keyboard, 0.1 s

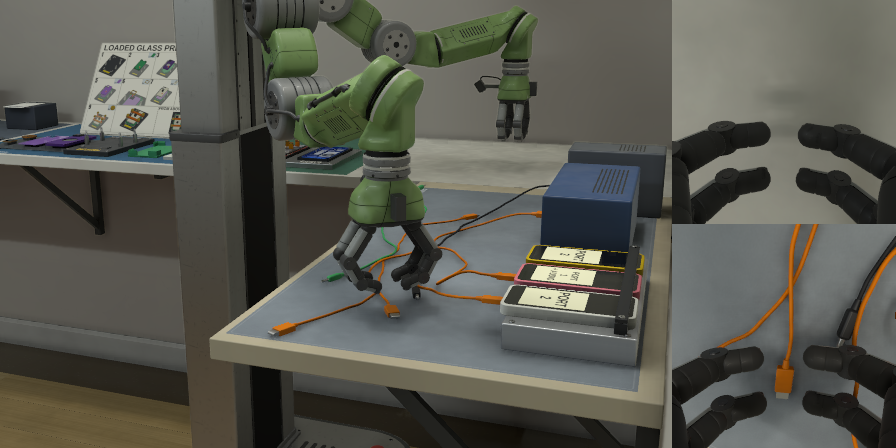R 59 372 1044, 0 100 0, 96 0 28, 26, tips 18 -21 131, 18 21 131, -18 21 131, -18 -21 131. L 398 331 1912, 0 100 0, 37 0 93, 18, tips 18 16 130, 18 -17 130, -18 -17 130, -18 17 130. Base. Camera 1251, 0 26 96, 100 2 0

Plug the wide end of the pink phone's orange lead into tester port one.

R> d1 f8 s1 e2 x1 L> x1
